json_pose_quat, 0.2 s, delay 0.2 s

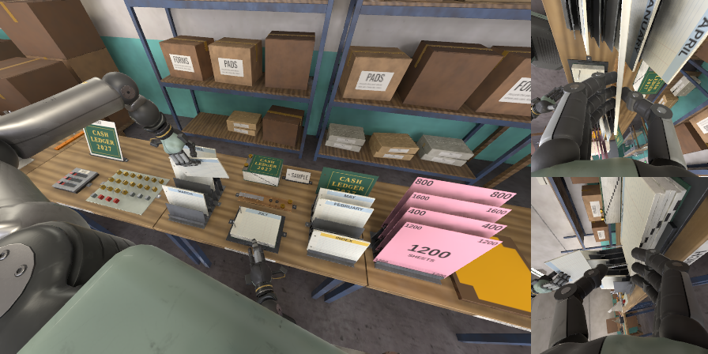R 351 183 89, 77 61 -18, -14 -11 -98, 35, tips 0 -27 145, 23 26 146, 0 26 146, -23 26 147. L 482 511 336, 26 -21 -94, 94 27 20, 0, tips 0 8 143, 23 -10 145, 0 -10 146, -23 -10 146. Base. Camera 125 36 819, 61 27 -75, 41 -91 0
{"right": {"position": [0.351, 0.183, 0.089], "rotation": [0.578, -0.690, 0.336, -0.278], "gripper": 0.035, "thumb": [0.000, -0.027, 0.145], "index": [0.023, 0.026, 0.146], "middle": [0.000, 0.026, 0.146], "ring": [-0.023, 0.026, 0.147]}, "left": {"position": [0.482, 0.511, 0.336], "rotation": [0.168, 0.603, 0.780, -0.004], "gripper": 0.000, "thumb": [0.000, 0.008, 0.143], "index": [0.023, -0.010, 0.145], "middle": [0.000, -0.010, 0.146], "ring": [-0.023, -0.010, 0.146]}, "base": [0.000, 0.000, 0.000]}

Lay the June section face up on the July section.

{"right": {"position": [0.351, 0.181, 0.091], "rotation": [0.585, -0.689, 0.326, -0.278], "gripper": 0.036}, "left": {"position": [0.483, 0.503, 0.338], "rotation": [0.168, 0.598, 0.783, -0.014], "thumb": [0.000, -0.010, 0.134], "index": [0.023, 0.002, 0.140], "middle": [0.000, 0.006, 0.138], "ring": [-0.023, 0.004, 0.139]}}
